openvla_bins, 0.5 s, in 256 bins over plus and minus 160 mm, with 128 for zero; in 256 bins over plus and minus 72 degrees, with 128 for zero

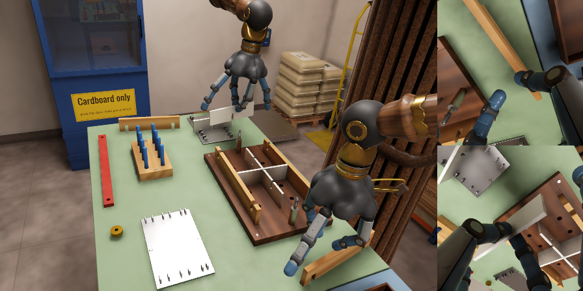R 61 -129 1052, -18 86 48, 39 51 -77, 0, tips 0 -10 177, 115 0 177, 0 8 178, -116 0 177. L 239 200 704, -5 84 54, 68 42 -60, 24, tips 0 22 178, 146 0 157, 0 -22 178, -144 0 159. Base. Camera 1475, 5 -84 -53

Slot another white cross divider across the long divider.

169 170 53 128 132 128 0 128 128 128 128 128 128 128 128 128 128 128 128 128 128 128 128 128 128 31 128 128 128 128 128 128 128 128 128 128 128 128 128 128 128
